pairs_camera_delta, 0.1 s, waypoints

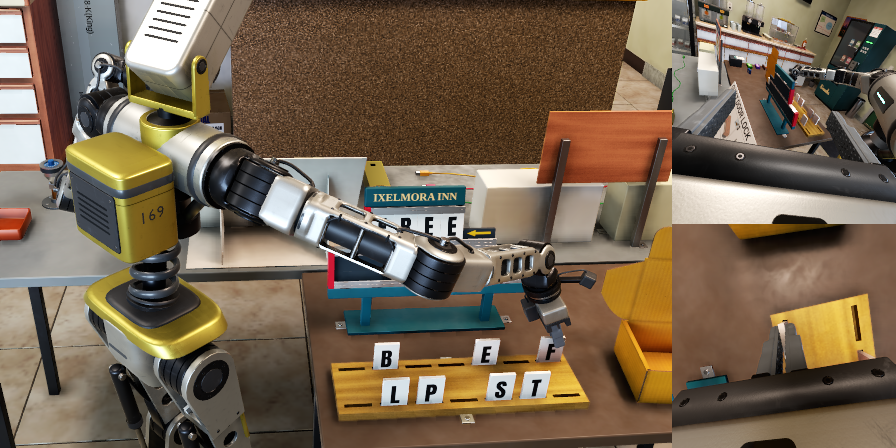R 434 225 1504, 35 79 51, 11 50 -86, 6. L -308 -291 1646, 93 26 -25, -34 39 -86, 110. Base. Camera 1804, 4 -87 -50

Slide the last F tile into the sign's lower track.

R: position x=+1 y=-26 z=-15 rotation rx=-0.4 ry=+0.2 rz=-0.3 grip=-6 | L: position x=+0 y=+0 z=+0 rotation rx=+0.0 ry=-0.2 rz=-0.1 | base forward=+0 left=+0 turn_left=+0.0
